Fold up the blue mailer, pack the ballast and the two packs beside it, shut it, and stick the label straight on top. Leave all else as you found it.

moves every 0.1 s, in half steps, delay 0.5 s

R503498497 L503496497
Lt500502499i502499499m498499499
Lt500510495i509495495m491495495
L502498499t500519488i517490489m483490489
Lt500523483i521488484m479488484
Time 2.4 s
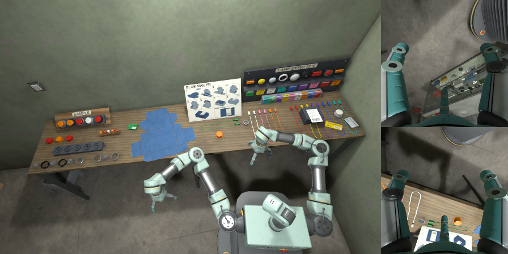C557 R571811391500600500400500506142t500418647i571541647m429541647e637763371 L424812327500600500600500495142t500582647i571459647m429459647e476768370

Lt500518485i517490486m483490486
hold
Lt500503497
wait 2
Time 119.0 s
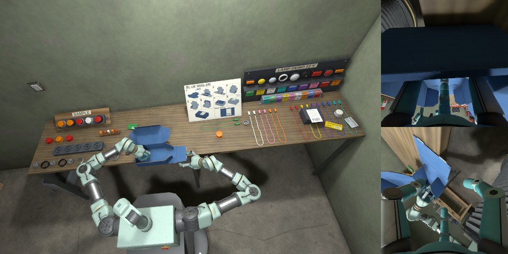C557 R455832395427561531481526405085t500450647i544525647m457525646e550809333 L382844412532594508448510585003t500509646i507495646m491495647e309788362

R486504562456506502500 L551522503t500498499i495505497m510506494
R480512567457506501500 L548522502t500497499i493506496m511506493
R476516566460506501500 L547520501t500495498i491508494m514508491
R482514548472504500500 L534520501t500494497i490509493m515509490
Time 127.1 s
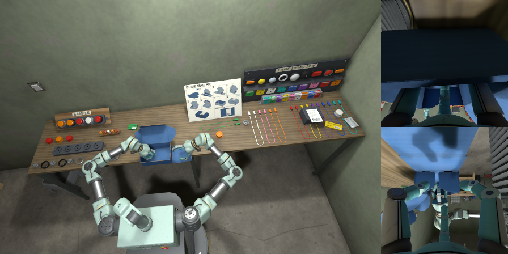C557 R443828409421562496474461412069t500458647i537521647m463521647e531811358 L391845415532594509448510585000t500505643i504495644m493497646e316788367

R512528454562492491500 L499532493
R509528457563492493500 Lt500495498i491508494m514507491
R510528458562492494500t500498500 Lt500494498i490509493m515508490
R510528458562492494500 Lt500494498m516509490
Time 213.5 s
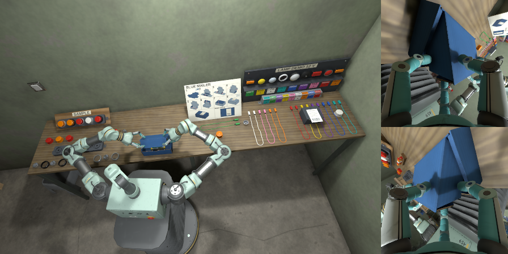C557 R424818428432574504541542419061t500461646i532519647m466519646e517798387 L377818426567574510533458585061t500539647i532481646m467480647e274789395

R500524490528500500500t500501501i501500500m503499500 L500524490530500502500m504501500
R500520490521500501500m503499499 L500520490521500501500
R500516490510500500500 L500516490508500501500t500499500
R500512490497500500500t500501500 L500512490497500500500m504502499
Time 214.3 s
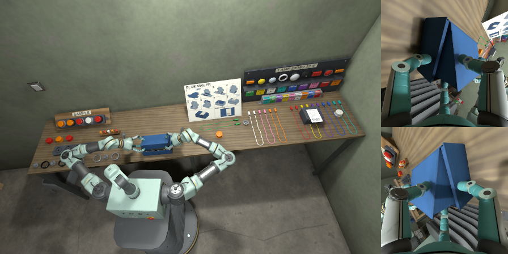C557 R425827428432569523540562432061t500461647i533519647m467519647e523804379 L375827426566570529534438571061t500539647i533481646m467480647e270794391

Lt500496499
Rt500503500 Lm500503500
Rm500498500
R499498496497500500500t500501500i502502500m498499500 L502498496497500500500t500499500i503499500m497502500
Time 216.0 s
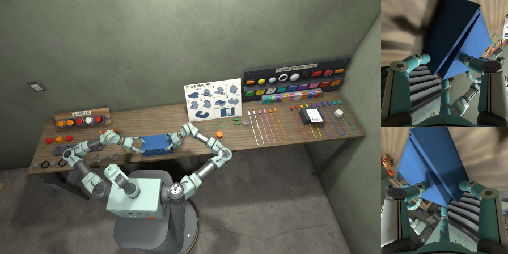C557 R425830424433574491542527413066t500459646i535521647m464520647e517803386 L376830421567574498532473591066t500541647i535480646m464480646e273796394

hold
hold
R502502499i499499500m501500500 L497504497t500497500i499500500
R519460498t500503499i497498499m503499499 L483468498498500507500t500495501i497502500m503502500
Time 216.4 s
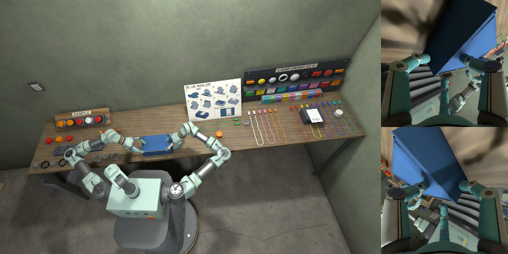C557 R425831423433573487541522412066t500458647i535521647m464520647e517804387 L376831421568573494532478592067t500542647i535480646m464479647e273797394

R542414495497500497500t500509498i490494497m511494497 L466428496500500510500t500496501i496502500m504503500
R569390496507498492500t500516496i482489494m519489494 L451406496503494513500t500495500i496502500m504503500
R589402496516494487500t500516496i481489494m519489494 L441410491501488514500t500495500i496502500m504502500e476438470
R605430506527490479500t500499502i503501503m498501503 L439436488492478512500t500495500i496502500m505502500e474452464
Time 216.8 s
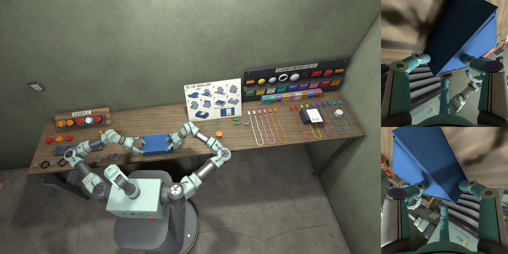C557 R425831423433573488542523412066t500458647i535520647m465520647e517804386 L376831421568573494532477592067t500542646i535480646m464479647e273797394

R613454522534488472500t500497502i504502503m497502503 L441456491482470509500t500492500i493504500m505502500
R621466542541486467500t500495503i509505504m491505504 L443470492477464506500t500495500i496502500m504503500
R625472556541486465500 L445476493477462506500t500495500i493504500m507504500
R632474566542486463500 L446478490477462506500t500495500i496502500m504503500
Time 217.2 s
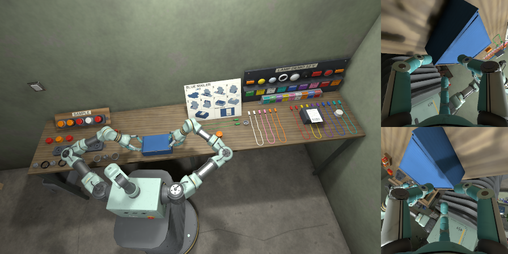C557 R435818423436576488543524413032t500473643i519511642m481511642e520795383 L369820421564577496531479593056t500536647i531482646m469482647e270789391

R634476572544484465500 L448480486477462506500t500491500i493504500m507504500
R640478575545484464500 L451482483475460504500t500495500i496503500
R642480578545484464500 L452484482475460504500t500495500i493504500m507504500
R644480577545486464500 L454486481475460504500t500495500i496503500
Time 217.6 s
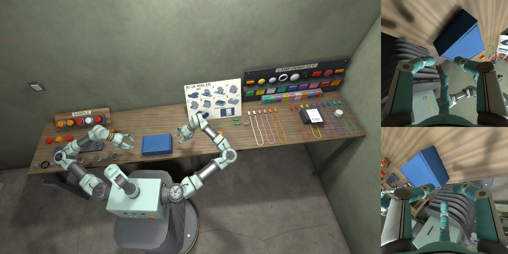C557 R455811430449586501554533423044t500469646i526515646m475514646e524786377 L359814420560580499514490599043t500529647i525485646m474485647e265785384

R647482574544486465500 L455488479477462506500t500495500i496503500m505503500
R648484569544486465500 L460490479477462506500t500495500i496503500m505503500
R648486560544486465500 L461492477477462506500t500495500i496502500m505502500
R647488549545486464500 L466494476475460504500t500497499i496502498m504502498
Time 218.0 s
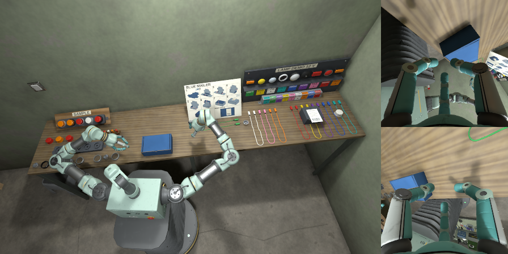C557 R478808443466592520567539437046t500469647i527515646m473515646e526781372 L350811417558581501491504600027t500522647i519489647m481489647e261784378

R644490536545486464500 L468494477475464504500t500493497i492504496m508505496
R644494520546488471500 L478496482483474504500t500498499i498501499m502502499
R646500506545492479500 Lt500496499i495503498m505503498
R650516498545496489500 Lt500494497i492505496m508505495
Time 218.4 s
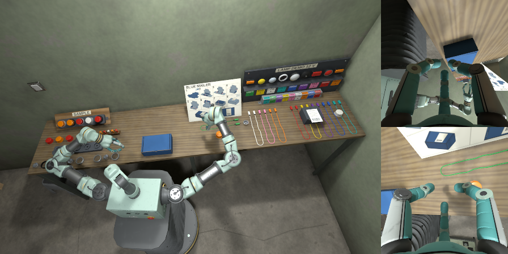C557 R503806456481589541579538453046t500469647i527515646m473515646e529780368 L343810414555583503469517594015t500515647i514493647m487493647e258783372

R646526493545500495500 Lt500502501i503498502m497498502
R605522493533500499500 Lt500504502i504497503
R557510495
R516500497
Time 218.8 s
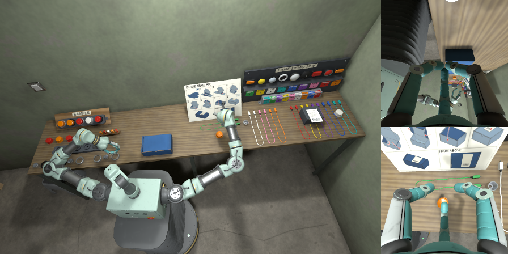C557 R527805461492578562589534468046t500469647i527515646m473515646e533785360 L339809411553585503454526585004t500511645i509495644m492496645e256783368

hold
hold
hold
hold
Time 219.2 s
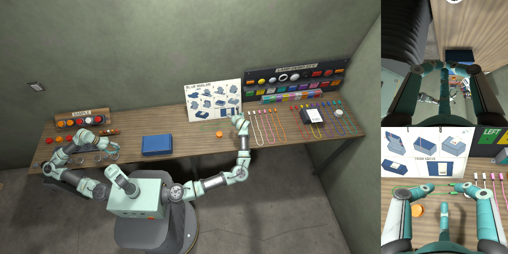C557 R546808461492565576589538476046t500469647i527515646m473515646e537790351 L339809411553585503453526584008t500512646i510494646m490494646e256783368

hold
L499498496
hold
hold
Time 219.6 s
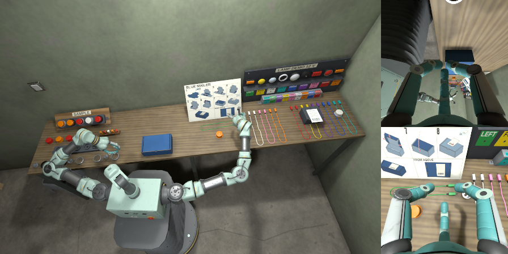C557 R547808461493564576589538476046t500469647i527515646m473515646e537791350 L339809411553585503453526584009t500513646i511494646m489494646e256783368

L497498497
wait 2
B500498500
B500493500
B501486500
B501478500
B502471499
